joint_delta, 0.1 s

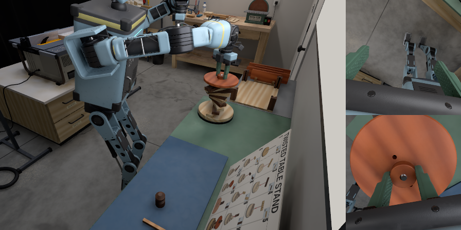R joints 116 5 -104 63 107 -86 12, 548 -21 236, 0 -2 -100, 69 -73 2, 38. L joints 121 57 -75 129 -63 106 -103, 305 238 351, 1 0 -100, 0 -100 0, 110. Torso joints 497. Base. Camera 422 -1058 687, -9 82 -57, 99 13 3

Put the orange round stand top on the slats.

R489509502510495513502490 B500500500
